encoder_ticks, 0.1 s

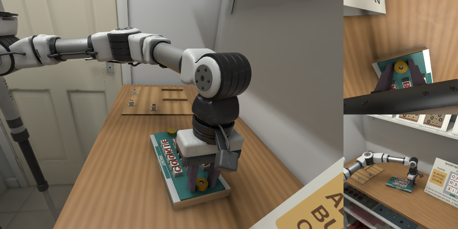R joints 5 97 94 71 83 89 14, 714 -409 42, 0 0 -100, -100 1 0, 34. Torso joints 628. Base. Camera 571 -640 329, 26 85 -45, 96 -26 5
2109,3149,3115,2855,2987,3059,2211,34,628,0,0,2048

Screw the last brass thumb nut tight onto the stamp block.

2111,3158,3127,2853,2974,3052,1873,34,628,0,0,2048
